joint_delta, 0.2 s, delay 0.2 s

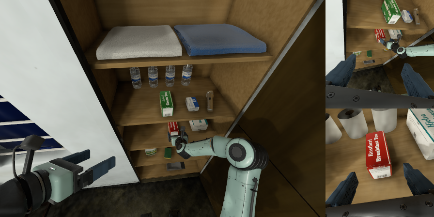R joints 10 33 17 119 25 -42 136, 493 -150 102, 82 0 -57, 0 -100 0, 94. L joints 41 -51 13 118 47 77 124, 200 166 476, 63 -46 -63, -41 -88 24, 94. Torso joints 272. Camera 37 -8 835, 69 -7 -72, -10 -99 0

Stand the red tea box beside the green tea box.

R473553478357553578434500
